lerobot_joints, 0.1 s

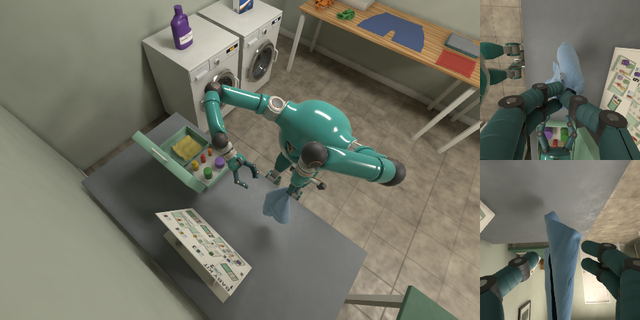R joints 116 86 -81 114 -37 48 37, 466 -88 1024, 1 79 -61, -100 1 0, 50, tips 0 -34 145, 12 33 147, -12 33 147. L joints 163 53 -100 73 -46 106 53, 469 96 1210, 0 1 -100, 100 -2 0, 0, tips 0 8 146, 12 -4 146, -12 -5 147. Torso joints 391. Base. Camera 875 124 1967, -42 -29 -86, -63 78 5
{"right_j1.pos": 116.3, "right_j2.pos": 86.4, "right_j3.pos": -80.9, "right_j4.pos": 113.8, "right_j5.pos": -36.7, "right_j6.pos": 48.4, "right_j7.pos": 37.4, "right_grip.pos": 40, "right_thumb_x.pos": 0.0, "right_thumb_y.pos": -33.9, "right_thumb_z.pos": 145.4, "right_index_x.pos": 11.5, "right_index_y.pos": 33.0, "right_index_z.pos": 146.6, "right_middle_x.pos": -11.5, "right_middle_y.pos": 33.1, "right_middle_z.pos": 146.5, "left_j1.pos": 162.8, "left_j2.pos": 52.8, "left_j3.pos": -100.0, "left_j4.pos": 73.5, "left_j5.pos": -46.1, "left_j6.pos": 106.1, "left_j7.pos": 53.1, "left_grip.pos": 0, "left_thumb_x.pos": 0.0, "left_thumb_y.pos": 7.5, "left_thumb_z.pos": 145.5, "left_index_x.pos": 11.5, "left_index_y.pos": -4.0, "left_index_z.pos": 146.5, "left_middle_x.pos": -11.5, "left_middle_y.pos": -5.3, "left_middle_z.pos": 147.0, "t1.pos": 390.7, "forward.pos": 0.0, "left.pos": 0.0, "turn_left.pos": 0.0}

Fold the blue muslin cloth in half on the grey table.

{"right_j1.pos": 116.3, "right_j2.pos": 86.4, "right_j3.pos": -80.9, "right_j4.pos": 113.8, "right_j5.pos": -36.7, "right_j6.pos": 48.4, "right_j7.pos": 37.4, "right_grip.pos": 39, "right_thumb_x.pos": 0.0, "right_thumb_y.pos": -33.5, "right_thumb_z.pos": 145.4, "right_index_x.pos": 11.5, "right_index_y.pos": 33.1, "right_index_z.pos": 146.5, "right_middle_x.pos": -11.5, "right_middle_y.pos": 33.2, "right_middle_z.pos": 146.5, "left_j1.pos": 163.0, "left_j2.pos": 52.7, "left_j3.pos": -100.2, "left_j4.pos": 73.2, "left_j5.pos": -45.9, "left_j6.pos": 106.1, "left_j7.pos": 54.1, "left_grip.pos": 0, "left_thumb_x.pos": 0.0, "left_thumb_y.pos": -3.8, "left_thumb_z.pos": 139.7, "left_index_x.pos": 11.5, "left_index_y.pos": 4.6, "left_index_z.pos": 142.4, "left_middle_x.pos": -11.5, "left_middle_y.pos": 4.3, "left_middle_z.pos": 142.3, "t1.pos": 390.7, "forward.pos": 0.1, "left.pos": -0.1, "turn_left.pos": 0.0}
